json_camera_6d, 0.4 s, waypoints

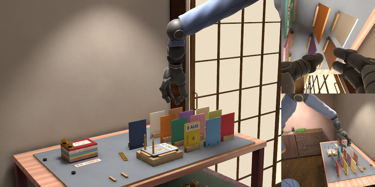R 155 27 1601, 2 80 60, -75 -38 54, 18, tips 0 -21 177, 15 20 178, -15 20 178. Base. Camera 552, -2 -98 -20
{"arm": {"position": [0.155, 0.027, 1.601], "rotation": [-0.659, 0.457, -0.597, -0.752, -0.384, 0.536], "gripper": 0.018, "thumb": [0.000, -0.021, 0.177], "index": [0.015, 0.020, 0.178], "middle": [-0.015, 0.020, 0.178]}, "base": [0.000, 0.000, 0.000]}

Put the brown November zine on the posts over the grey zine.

{"arm": {"position": [0.152, 0.023, 1.662], "rotation": [-0.701, 0.544, -0.461, -0.655, -0.234, 0.718], "gripper": 0.018, "thumb": [0.000, -0.021, 0.176], "index": [0.015, 0.020, 0.178], "middle": [-0.015, 0.020, 0.178]}, "base": [0.000, 0.000, 0.000]}
